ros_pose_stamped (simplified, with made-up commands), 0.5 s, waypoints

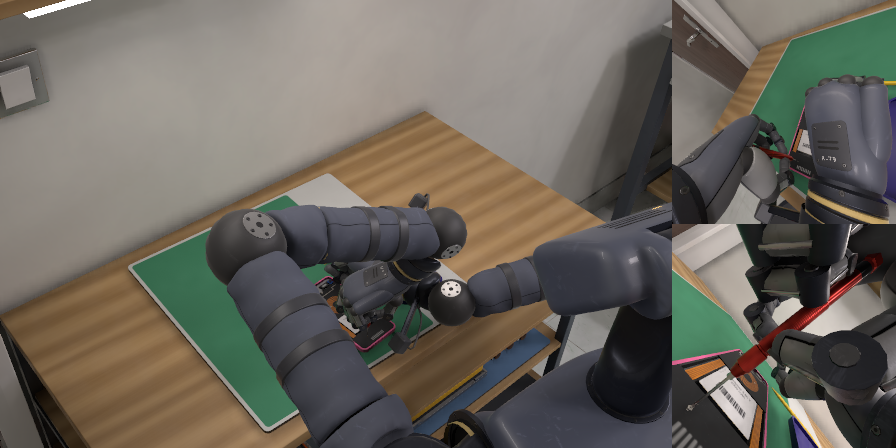R 608 68 836, 73 24 -64, 46 51 73, 0, tips 35 65 102, 20 42 63, 5 40 64, -10 38 59, -22 37 55. L 466 79 851, -3 -5 -100, -36 -93 6, 0, tips 17 -34 106, 20 -54 108, 6 -45 62, -10 -43 56, -22 -42 51. Base. Camera -283 470 1796, 69 -31 -66, -39 -92 2
right_pose: {position: {x: 0.6079, y: 0.0678, z: 0.8365}, orientation: {x: 0.395, y: 0.814, z: 0.297, w: 0.306}}
right_gripper: {position: 0.0000}
right_thumb: {thumb_x: 0.0346, thumb_y: 0.0650, thumb_z: 0.1022}
right_index: {index_x: 0.0201, index_y: 0.0423, index_z: 0.0633}
right_middle: {middle_x: 0.0054, middle_y: 0.0403, middle_z: 0.0643}
right_ring: {ring_x: -0.0097, ring_y: 0.0380, ring_z: 0.0588}
right_little: {little_x: -0.0220, little_y: 0.0373, little_z: 0.0545}
left_pose: {position: {x: 0.4661, y: 0.0794, z: 0.8514}, orientation: {x: 0.983, y: -0.183, z: -0.009, w: 0.027}}
left_gripper: {position: 0.0000}
left_thumb: {thumb_x: 0.0170, thumb_y: -0.0343, thumb_z: 0.1063}
left_index: {index_x: 0.0198, index_y: -0.0539, index_z: 0.1080}
left_middle: {middle_x: 0.0064, middle_y: -0.0446, middle_z: 0.0624}
left_ring: {ring_x: -0.0098, ring_y: -0.0430, ring_z: 0.0563}
left_little: {little_x: -0.0216, little_y: -0.0416, little_z: 0.0508}
base: {forward: 0.0000, left: 0.0000, turn_left: 0.000}

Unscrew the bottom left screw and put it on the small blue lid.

right_pose: {position: {x: 0.6083, y: 0.0681, z: 0.8360}, orientation: {x: 0.395, y: 0.814, z: 0.297, w: 0.306}}
right_thumb: {thumb_x: 0.0345, thumb_y: 0.0652, thumb_z: 0.1022}
right_index: {index_x: 0.0202, index_y: 0.0418, index_z: 0.0640}
right_middle: {middle_x: 0.0054, middle_y: 0.0400, middle_z: 0.0642}
right_ring: {ring_x: -0.0097, ring_y: 0.0380, ring_z: 0.0587}
right_little: {little_x: -0.0217, little_y: 0.0374, little_z: 0.0547}
left_pose: {position: {x: 0.4663, y: 0.0792, z: 0.8493}, orientation: {x: 0.984, y: -0.175, z: -0.009, w: 0.027}}
left_thumb: {thumb_x: 0.0174, thumb_y: -0.0392, thumb_z: 0.1033}
left_index: {index_x: 0.0198, index_y: -0.0469, index_z: 0.1040}
left_middle: {middle_x: 0.0066, middle_y: -0.0450, middle_z: 0.0628}
left_ring: {ring_x: -0.0099, ring_y: -0.0430, ring_z: 0.0566}
left_little: {little_x: -0.0217, little_y: -0.0416, little_z: 0.0517}
